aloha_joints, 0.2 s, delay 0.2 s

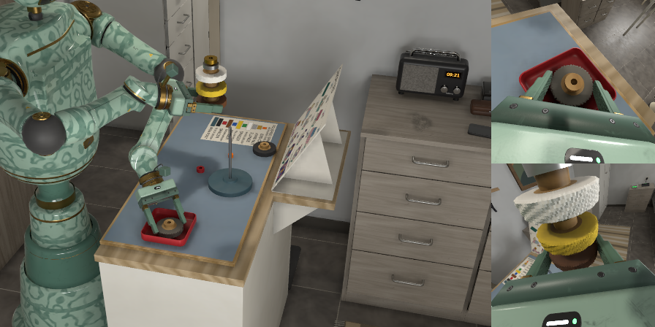R joints 99 41 -97 119 31 -51 -86, 554 -42 399, 81 54 -25, 56 -83 2, 77. L joints 72 0 -120 83 20 -50 -74, 449 -138 38, 56 -52 -65, -68 -73 0, 76. Torso joints 433. Base. Camera 1062 -1537 1245, -22 80 -55, 96 28 1
[1.252, -0.001, -2.090, 1.453, 0.350, -0.867, -1.288, 0.69, 1.725, 0.724, -1.691, 2.073, 0.547, -0.888, -1.502, 0.70, 0.433, 0.000, 0.000, 0.000]

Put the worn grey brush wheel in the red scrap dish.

[1.255, -0.005, -2.094, 1.450, 0.361, -0.871, -1.294, 0.85, 1.725, 0.725, -1.690, 2.075, 0.546, -0.889, -1.501, 0.61, 0.433, 0.000, 0.000, 0.000]
